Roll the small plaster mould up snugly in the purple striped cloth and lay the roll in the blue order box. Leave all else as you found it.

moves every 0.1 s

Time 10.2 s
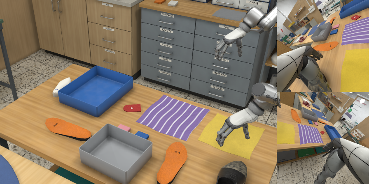C534 R622714643500600500402500478104t509490633i525612635m507613635r489613631e724632681 L600740514500600500598500522103t509510633i525388635m506387635r489387631e677674450

R502499499 L501499499
R502497499 L501497499
R502492500e497495501 L502493500e499495501
R501489500e496491501 L502489500e499491501
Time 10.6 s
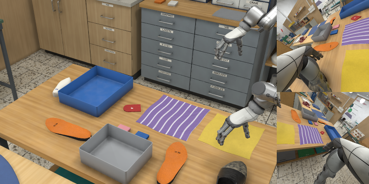C534 R622712643500600500402500478104t509490633i525612635m507613635r489613631e724631681 L600738514500600500598500522103t509510633i525388635m506387635r489387631e677673450

R502491499e496493501 L502491499e499493501
R502497499
hold
hold
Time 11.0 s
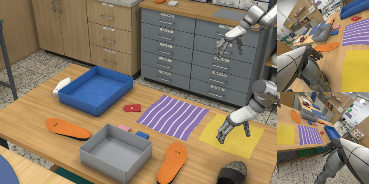C534 R622711643501600500402500478104t509490633i525612635m507613635r489613631e724629681 L600737514500600500598500522103t509510633i525388635m506387635r489387631e677671450

hold
hold
B500499501
B500496503
B500492505
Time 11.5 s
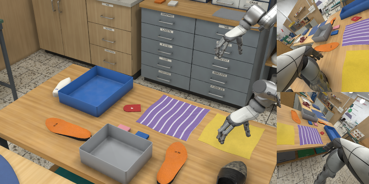C534 R622711643500600500402500478104t509490633i525612635m507613635r489613631e724629681 L600737513500600500597500522103t509510633i525388635m506387635r489387631e678671450

B500487508
B500483511
B501479515
B501475517
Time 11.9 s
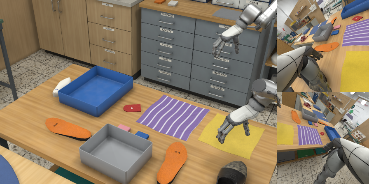C534 R617711645500600500403500475104t509490633i525612635m507613635r489613631e718629686 L600737515500600500597500525103t509510633i525388635m506387635r489387631e679671454

B501470520
B501467522
L501499501 B501464524
B501460527
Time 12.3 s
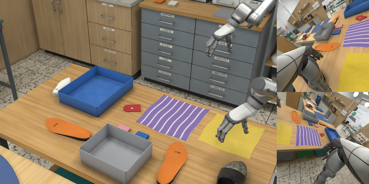C534 R608711648501600500405500469104t509490633i525612635m507613635r489613631e706629696 L600737517500600500595500532103t509510633i525388635m506387635r489387631e683671462

B502456530
B502453532
B502450533
B502446536
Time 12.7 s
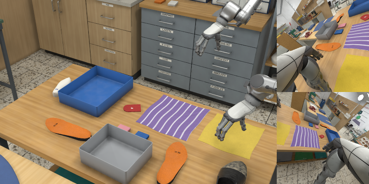C534 R595711652501600500408500460104t509490633i525612635m507613635r489613631e688629709 L599737521500600500591500540103t509510633i525388635m506387635r489387631e687671474

B503443538
B503441539
B503440541
B503437543
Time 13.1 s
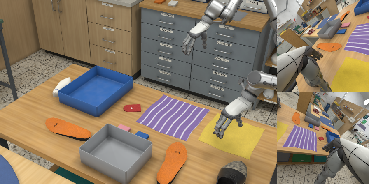C534 R578711656501600500414500449104t509490633i525612635m507613635r489613631e663629723 L597737526500600500586500551103t509510633i525388635m506387635r489387631e690671489

B503435544
B503433545
B504432546
B504430547
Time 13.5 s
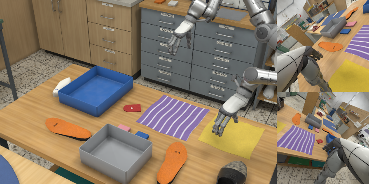C534 R558711657501600500421500438104t509490633i525612635m507613635r489613631e634629735 L595737530500600500578500562103t509510633i525388635m506387635r489387631e692671507

B504429548
B504428548
B504428548
B504428549
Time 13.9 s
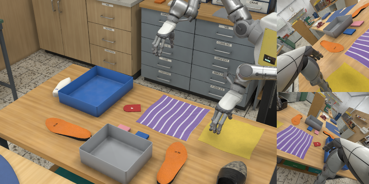C534 R537711655501600500431500427104t509490633i525612635m507613635r489613631e600629743 L591737535500600500568500573103t509510633i525388635m506387635r489387631e691671526

B504428549
B504428548
B504428548
B504429548
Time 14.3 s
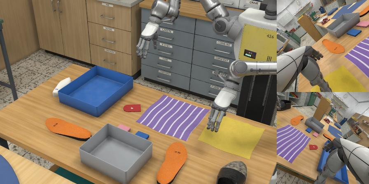C534 R516711649501600500443500418104t509490633i525612635m507613635r489613631e566629746 L587737539500600500557500582103t509510633i525388635m506387635r489387631e687671545

B504430547
B503431547
B503432546
B503434544
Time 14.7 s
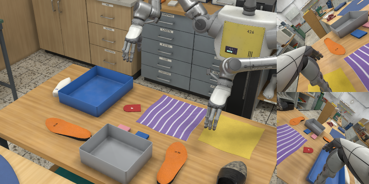C534 R497711642501600500455500411104t509490633i525612635m507613635r489613631e532629744 L583737543500600500545500589103t509510633i525388635m506387635r489387631e681671562

B503436543
B503439542
B503441540
B503443538
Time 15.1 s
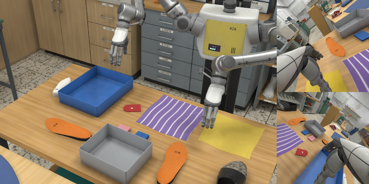C534 R481711633501600500466500406104t509490633i525612635m507613635r489613631e503629739 L579737545500600500533500594103t509510633i525388635m506387635r489387631e674671577

B503446536
B502449535
B502452533
B502455530
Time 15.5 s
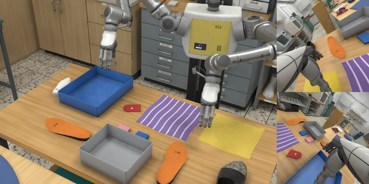C534 R468712623501600500477500403104t509490633i525612635m507613635r489613631e479629731 L575737547500600500523500597103t509510633i525388635m506387635r489387631e666671588

B502458527
B501462525
B501466523
L502499501 B501470521
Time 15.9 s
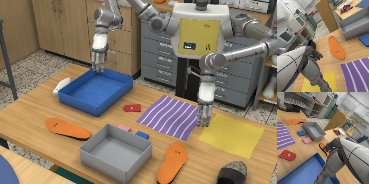C534 R459712616501600500484500401104t509490633i525612635m507613635r489613631e462629724 L572737548500600500515500599103t509510633i525388635m506387635r489387631e660671596

B501474518
B500478515
B500481512
B500485510
